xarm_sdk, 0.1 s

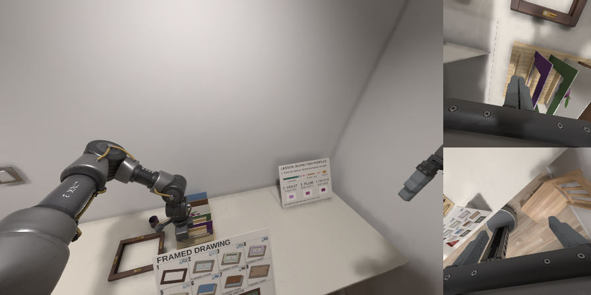R 452 -380 564, 0 0 -100, 0 -100 0, 110. L 437 267 134, 0 0 -100, 88 47 0, 1. Base. Head 14 32. Camera 137 22 824, 82 21 -53, 25 -97 0
right.set_servo_cartesian([452.0, -379.6, 563.6, -180.0, 0.0, 0.0])
right.set_gripper_position(850)
left.set_servo_cartesian([436.7, 267.3, 134.3, -179.9, 0.3, 117.8])
left.set_gripper_position(5)
base.move(0.0, 0.0, 0.0)
head.move(14.3, 32.1)

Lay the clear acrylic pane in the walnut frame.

right.set_servo_cartesian([452.3, -379.3, 563.6, -180.0, 0.0, 0.0])
left.set_servo_cartesian([433.7, 273.3, 165.1, -179.9, 0.3, 117.8])
left.set_gripper_position(1)
base.move(-0.1, 0.0, 0.0)
